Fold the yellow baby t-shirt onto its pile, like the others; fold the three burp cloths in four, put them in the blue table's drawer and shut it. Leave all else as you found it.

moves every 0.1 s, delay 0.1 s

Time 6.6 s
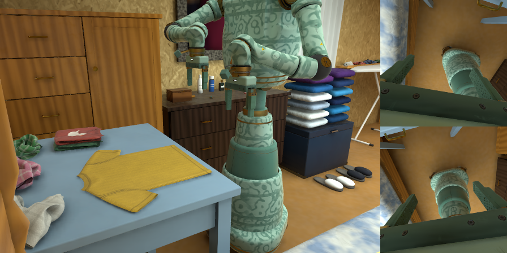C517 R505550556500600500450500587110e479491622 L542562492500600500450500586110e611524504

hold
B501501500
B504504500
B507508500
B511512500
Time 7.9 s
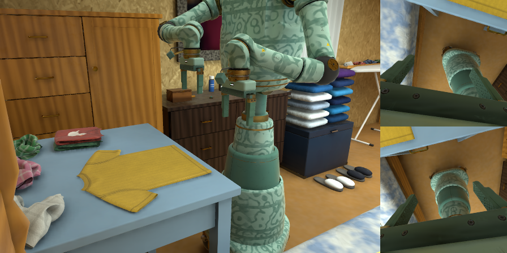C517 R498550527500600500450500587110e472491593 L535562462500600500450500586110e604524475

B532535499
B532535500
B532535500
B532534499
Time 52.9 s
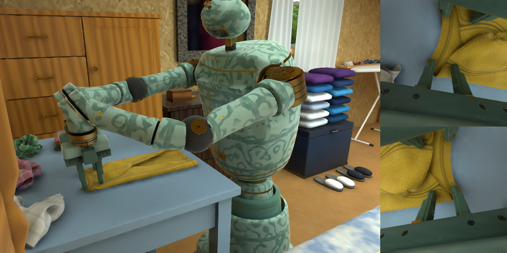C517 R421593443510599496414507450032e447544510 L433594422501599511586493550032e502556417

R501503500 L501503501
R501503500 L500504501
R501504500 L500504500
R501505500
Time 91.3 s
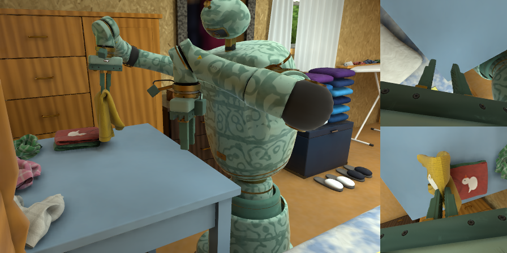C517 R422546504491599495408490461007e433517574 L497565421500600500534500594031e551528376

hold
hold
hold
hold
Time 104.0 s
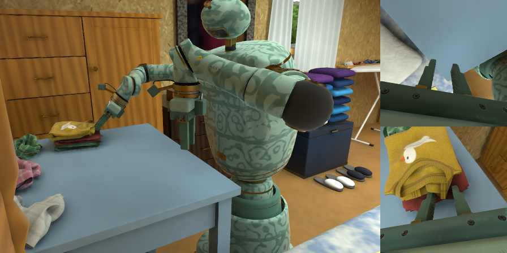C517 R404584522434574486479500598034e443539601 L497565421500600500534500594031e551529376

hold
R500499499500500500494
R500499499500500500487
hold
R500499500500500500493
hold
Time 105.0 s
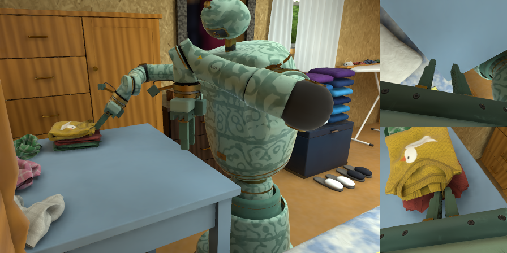C517 R404584522435574486479500598003e443539601 L497565421500600500534500594031e551528376

hold
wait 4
R500499503500498500500
R500498505500497500500
R499498508500495500500
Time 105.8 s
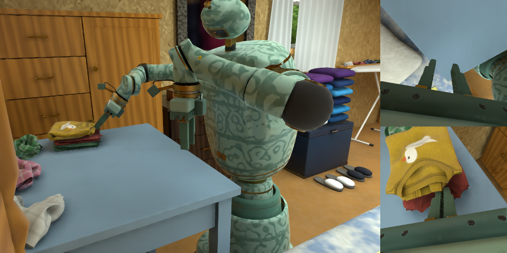C517 R404583522435574485477500597003e444538603 L497565421500600500534500594031e551528376

R498498510500494500500
R497498511500493500500
R498498511500493500500
R498499511499493500500
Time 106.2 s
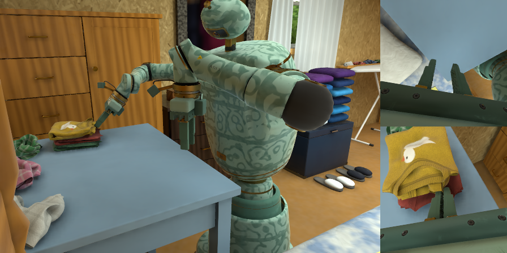C517 R403583526436574480470500595003e448538608 L497565421500600500534500594031e551529376

R497500511500493500500
R497500511500494500500
R497500511500494500500
R497500511500494500500
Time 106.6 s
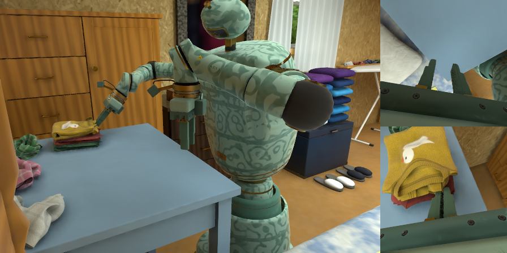C517 R401583530439574473460500592003e455536615 L497565421500600501534500594031e551529376

R498500509500495500500
R498500507500496500500
R499500505500497500500
hold
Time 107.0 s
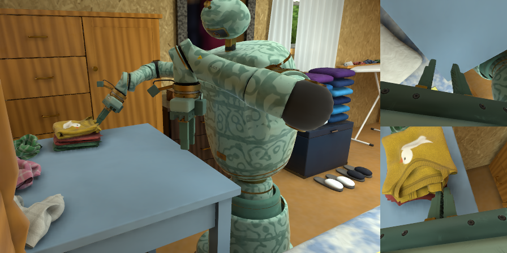C517 R400583534441574469454500589003e458535618 L497565421500600500534500594031e551529376

hold
R500499501
hold
hold
R501500499 B500499500
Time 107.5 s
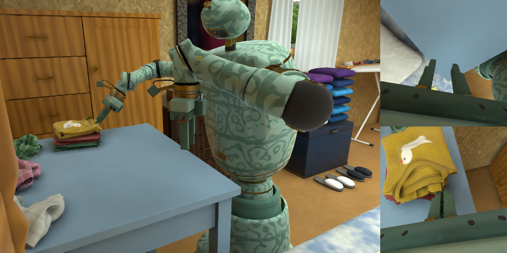C517 R400583534441574469453500588003e458535618 L497565421500600500534500594031e551528376

R503500496 B500496500
R505500494 B501493500
R506500493 B501491500
R507500491 B501489500
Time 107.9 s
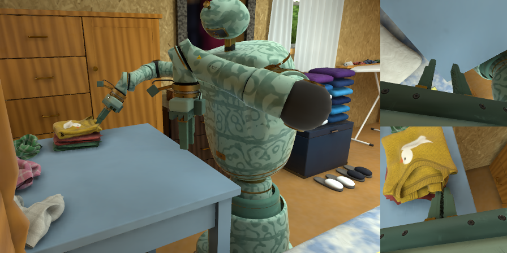C517 R400583534441574469453500588003e457536619 L496565422499600500534500594031e550528378

R508499489 B501487500
R509499488 B501485500
R509500487 B501484500
R510500487 B501484500
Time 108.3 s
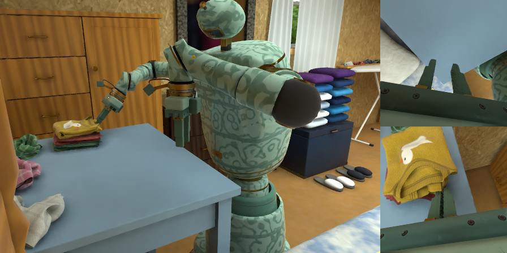C517 R400583534441574469453500588003e451536621 L493565426500600500534500594031e547528382

R510499487 B502485500
R509499488 B502486500
R508500489 B501487500
R507500491 B501488500
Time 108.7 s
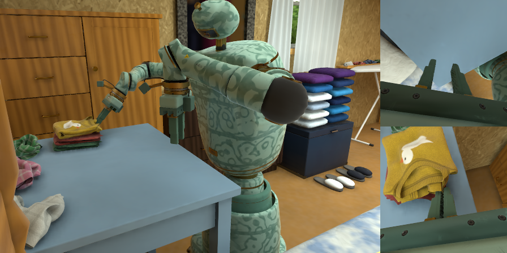C517 R400583534441575469453500588003e442538622 L489565432500600500534500594031e543528388

R506499493 B501490500
R504499494 B500493500
R503499496 B500496500
hold
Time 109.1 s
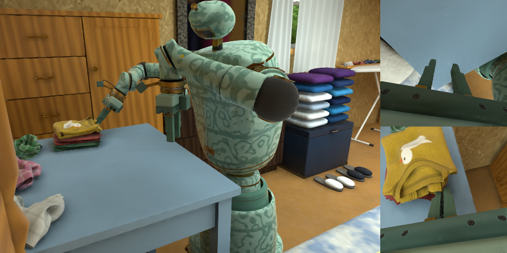C517 R400583534441575469453500588003e439538623 L487565435500600500534500594031e541528391

hold
hold
R501499500500499500500 L496499508501499502500
R500499501500498500500 L491498516501498504500
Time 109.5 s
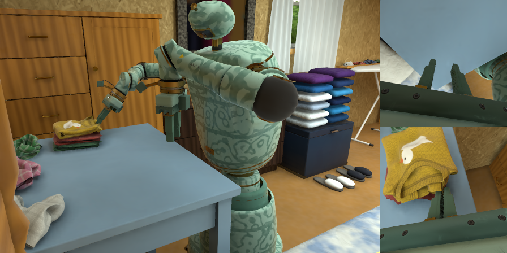C517 R400583534441575469453500588003e438538623 L487565436499600501534500594031e540529391

R500500501500497500500 L484498525501497507500
R500500501500497500500 L479498532502495509500
R500500500500497500500 L477498536503495510500
R499500500500496500500 L477498535503495511503e471506511
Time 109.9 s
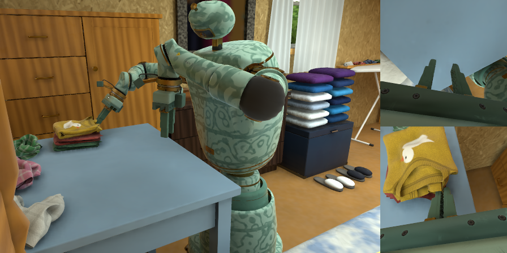C517 R400583534442575467450500586003e439538624 L480565446489599502528501596031e531528394

R500500501499496500500 L477499535503495511500
R500499501499496500500 L476499535503495511500
R500499501500496500500 L476498534503495511500
R500499500500496500500 L476499534503495511500
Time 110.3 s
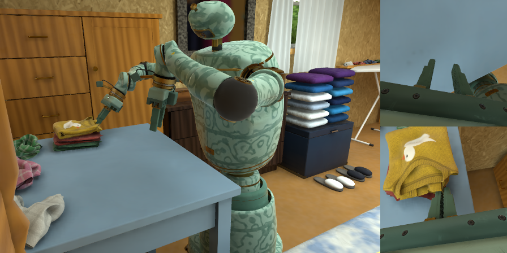C517 R400583534444574464446500584003e441538626 L471564459476597504522501597034e521530398

R500499500500496501500 L475500533503494510500e471506520
R500499500500496501500 L474500531502494510500e471506522
R501500501500496500500 L473501530501494510500e472505523
R501500501500495500500 L472503529500494510500e473505524
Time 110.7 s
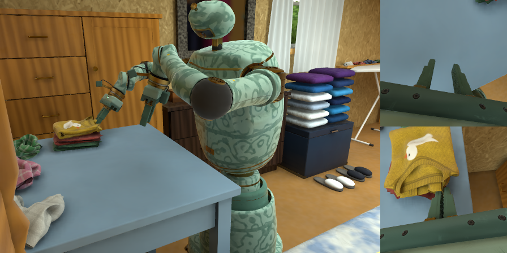C517 R400583534446574460440500580003e442537627 L459564474461592504513501599034e506531409

R500499500500495500500 L471505528500494510500
R500499500500495500500 L469506527501495510500
R500499500500496500500 L469508526501495510500
R501500500499496500500 L468508526501494510500
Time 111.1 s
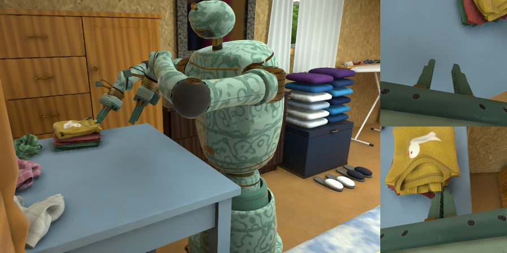C517 R400583534449574457435500576003e444537628 L446567485449586501505501600034e496534419

R501500501500496500500 L468509526500494510500
R501499501500495500500 L469509525500494510500e482516530
R501499500500495500500 L469509525501494510500
R500499500500495500500 L470509524501494509500
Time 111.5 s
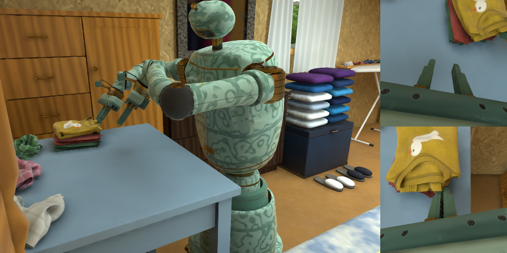C517 R400583535451574454431500573003e445537629 L434570494440580497497501600034e490538429

R500499500500496500500 L471509525500494508500
R501499500500497500500 L472511525499495506500
R501500500500498500500 L474511523499495505500
R501500500500498500500 L477511520500495504500
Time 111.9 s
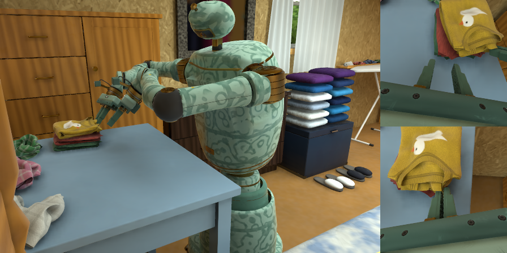C517 R400583535454574451427500568003e445537630 L421575506433573491487501599034e483543446

L483508515500497503500
R501499500500499500500 L488506510500498502500
L494503505
hold
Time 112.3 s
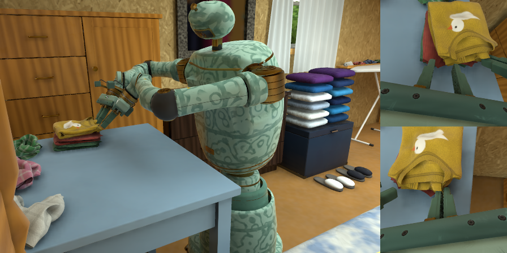C517 R400583535455574451426500567003e446537630 L414578511431571488483500599034e482545453

L500500500500500501500
hold
hold
L498499499
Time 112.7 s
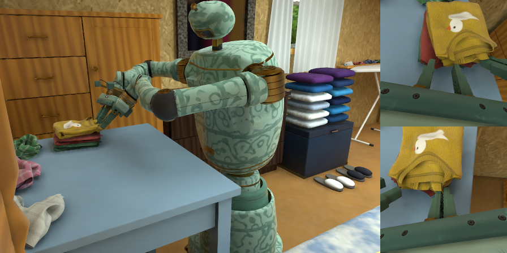C517 R400583535455574451426500567003e446537630 L414579512430571488482500598034e482545453

L494498498
L491498498
L490498498
L492499498
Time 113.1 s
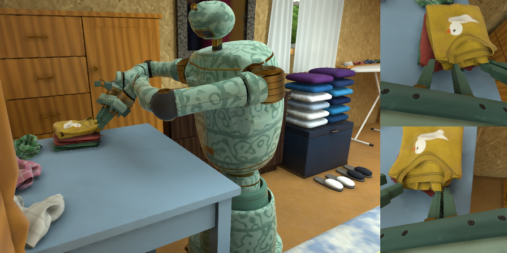C517 R400583535455574451426500567003e446537630 L411579511430571488482500598034e481545454

L494500498
L496502498
L498504499
L499505500
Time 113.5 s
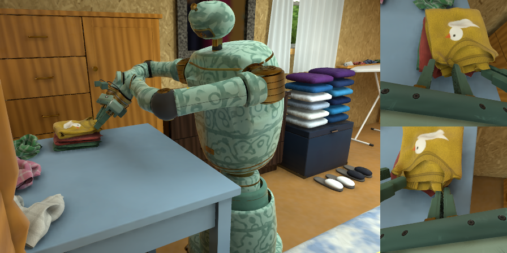C517 R400583535455574451426500567003e446537630 L408579510430571488482500598034e481545454

L500505500
hold
hold
hold
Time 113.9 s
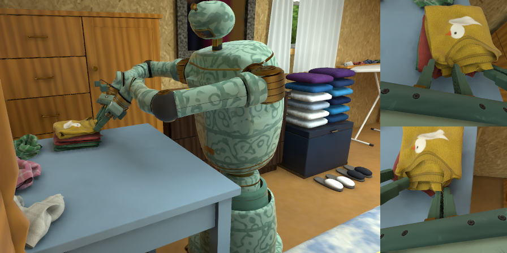C517 R400583535455574451426500567003e446537630 L408581510430571488483500598034e482546454

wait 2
L500501500
L500502500
L500503500
L501503500
L501503500
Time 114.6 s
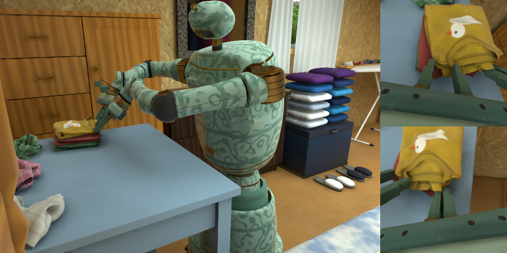C517 R400583535455574451426500567003e446537630 L408582510430571488483500598034e482547455

L500499500
L500499500
hold
hold
